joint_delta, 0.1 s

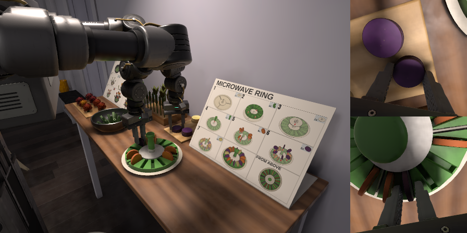R joints 84 -10 -113 100 -69 -9 90, 372 38 52, 0 0 -100, -95 -31 0, 20. L joints 90 3 -128 74 -53 10 -126, 565 96 34, 0 0 -100, -94 34 0, 45. Torso joints 806. Base. Camera 206 -695 497, 37 83 -43, 91 -42 -4

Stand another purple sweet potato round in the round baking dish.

R527509521539488501512500 L524523519537500505506499 B500500500
